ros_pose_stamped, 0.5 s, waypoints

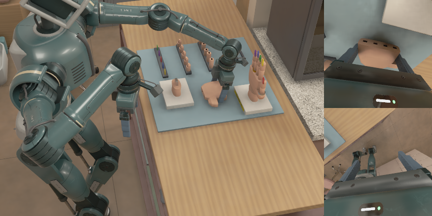R 352 -298 1219, 0 0 -100, 0 -100 0, 110. L 601 194 904, -18 -6 -98, 32 -95 0, 98. Base. Camera 574 -1240 2215, -10 70 -70, 99 13 0
right_pose: {position: {x: 0.3525, y: -0.2983, z: 1.2188}, orientation: {x: 1.000, y: 0.000, z: 0.002, w: 0.001}}
right_gripper: {position: 0.1100}
left_pose: {position: {x: 0.6013, y: 0.1937, z: 0.9043}, orientation: {x: 0.982, y: 0.162, z: -0.095, w: 0.014}}
left_gripper: {position: 0.0977}
base: {forward: 0.0000, left: 0.0000, turn_left: 0.000}

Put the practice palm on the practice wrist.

left_pose: {position: {x: 0.5996, y: 0.1931, z: 0.9352}, orientation: {x: 0.982, y: 0.163, z: -0.092, w: 0.013}}
left_gripper: {position: 0.0878}
base: {forward: -0.0001, left: -0.0003, turn_left: 0.000}
